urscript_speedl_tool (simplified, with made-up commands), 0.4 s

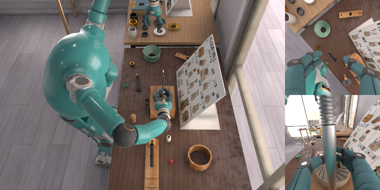R 76 1075 862, 4 16 99, 100 -2 -4, 8, tips 0 -13 145, 12 12 147, -12 12 147. L 33 877 1181, 0 100 0, 77 0 -64, 54, tips 0 36 145, 12 -35 146, -12 -35 147. Base. Camera 1221, -3 79 62, 100 3 0

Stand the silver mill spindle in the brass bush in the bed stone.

right: speedl(in_tool([-0.018, -0.001, 0.003, 0.00, 0.00, 0.00]), a=5)
right: rq_move(255)
right: set_thumb([0.000, -0.006, 0.005])
right: set_index([0.000, 0.004, 0.002])
right: set_middle([0.000, 0.006, 0.002])
left: speedl(in_tool([0.000, 0.000, 0.000, 0.00, 0.00, 0.00]), a=5)
left: rq_move(145)
left: set_thumb([0.000, 0.000, 0.000])
left: set_index([0.000, 0.000, 0.000])
left: set_middle([0.000, 0.000, 0.000])
set_base([0.000, 0.000, 0.000])
